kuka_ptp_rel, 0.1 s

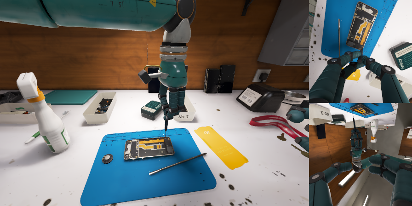R joints -15 49 3 120 -40 44 -5, 338 -222 932, 50 87 0, -87 50 -1, 33, tips 0 -26 130, 12 25 131, -12 24 131. L joints 88 21 -71 76 -102 88 96, 475 -44 863, 0 1 -100, 91 41 0, 0, tips 0 9 145, 12 -7 147, -12 3 143. Torso joints 470. Base. Head -1 29. Camera 198 -1 1047, 88 -1 -48, -1 -100 0

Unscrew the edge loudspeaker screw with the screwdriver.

R: GRIP(33.7)
L: PTP_REL {A1 -0.20, A2 -0.17, A3 0.41, A4 -0.11, A5 -0.29, A6 0.32, A7 6.61}
